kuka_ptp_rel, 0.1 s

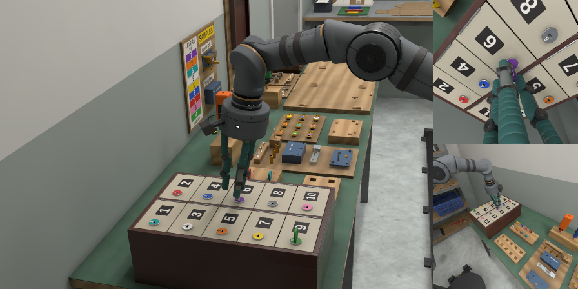R joints -75 80 58 47 -20 77 63, 647 105 172, 18 1 -98, -98 1 -18, 28. Torso joints 793. Base. Camera 315 1107 755, 31 -85 -41, -95 -32 -6

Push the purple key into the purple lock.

PTP_REL {A1 0.02, A2 0.01, A3 0.31, A4 -0.04, A5 0.12, A6 -0.31, A7 0.07}
GRIP(24.0)
